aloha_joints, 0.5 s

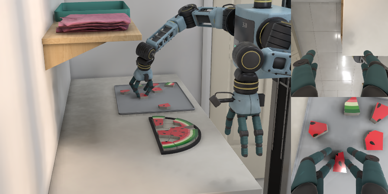R joints 91 66 -115 105 -114 76 33, 452 -393 29, 7 -33 -94, -98 -22 0, 35, tips 19 -26 131, 19 26 131, -19 20 135, -19 -19 135. L joints 107 116 -100 124 -93 99 -82, 281 480 162, 0 0 -100, 0 -100 0, 112, tips 19 66 131, 19 -66 131, -19 -66 131, -19 66 131. Torso joints 633. Base. Camera 637 1388 602, -11 -94 -32, -99 12 -2
[1.869, 2.032, -1.744, 2.167, -1.626, 1.724, -1.428, 1.00, 0.019, 0.066, 0.131, 0.019, -0.066, 0.131, -0.019, -0.066, 0.131, -0.019, 0.066, 0.131, 1.589, 1.157, -2.015, 1.829, -1.995, 1.331, 0.574, 0.32, 0.019, -0.026, 0.131, 0.019, 0.026, 0.131, -0.019, 0.020, 0.135, -0.019, -0.019, 0.135, 0.633, 0.000, 0.000, 0.000]

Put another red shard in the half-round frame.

[1.869, 2.033, -1.743, 2.167, -1.625, 1.725, -1.429, 1.00, 0.019, 0.066, 0.131, 0.019, -0.066, 0.131, -0.019, -0.066, 0.131, -0.019, 0.066, 0.131, 1.656, 1.172, -1.974, 1.977, -1.992, 1.411, 0.480, 0.32, 0.019, -0.026, 0.131, 0.019, 0.026, 0.131, -0.019, 0.007, 0.132, -0.019, -0.007, 0.132, 0.633, 0.000, 0.000, 0.000]
